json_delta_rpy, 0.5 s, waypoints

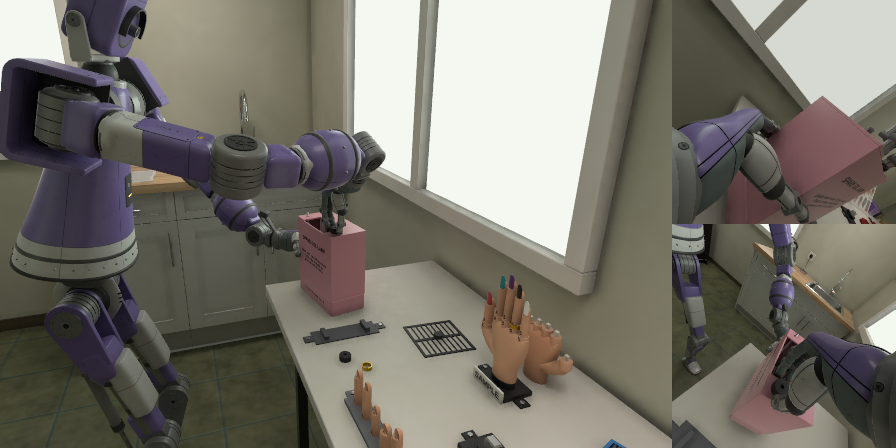R 515 -52 240, 0 1 -100, -33 94 1, 30, tips 15 24 124, 23 70 125, 6 70 125, -10 40 66. L 492 108 113, 32 -95 -9, -95 -32 0, 96, tips 14 14 122, 21 -107 124, 4 -99 126, -13 -99 122. Base. Camera 348 -1075 607, 16 93 -33, 99 -16 0

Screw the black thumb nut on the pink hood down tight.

{"right": {"position": {"x": 3.6, "y": -2.6, "z": 0.0}, "rotation": {"roll": -0.4, "pitch": -0.2, "yaw": -2.5}, "grip": 0.19, "thumb": {"thumb_x": 0.1, "thumb_y": 7.3, "thumb_z": 0.0}, "index": {"index_x": 0.0, "index_y": -5.4, "index_z": 0.0}, "middle": {"middle_x": 0.8, "middle_y": -7.2, "middle_z": 0.0}, "ring": {"ring_x": 0.0, "ring_y": 0.0, "ring_z": -0.3}}, "left": {"position": {"x": 0.5, "y": -0.5, "z": -0.4}, "rotation": {"roll": 0.1, "pitch": 0.2, "yaw": 0.0}, "grip": 0.91, "thumb": {"thumb_x": -0.6, "thumb_y": -24.9, "thumb_z": 4.3}, "index": {"index_x": -0.4, "index_y": 18.0, "index_z": 4.7}, "middle": {"middle_x": 0.1, "middle_y": 10.7, "middle_z": -0.2}, "ring": {"ring_x": -0.1, "ring_y": 4.4, "ring_z": 0.8}}, "base": {"forward": 0.2, "left": -0.2, "turn_left": 0.0}}
